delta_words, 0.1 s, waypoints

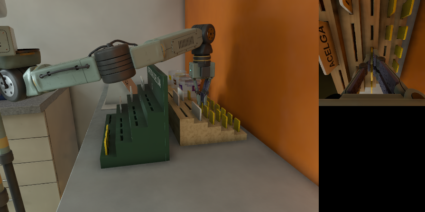R 152 257 869, 0 100 0, 99 0 14, 4. Base. Camera 359, -1 30 95, 100 4 0

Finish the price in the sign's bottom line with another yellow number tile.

R up 47 away 1 cw 1 close 4
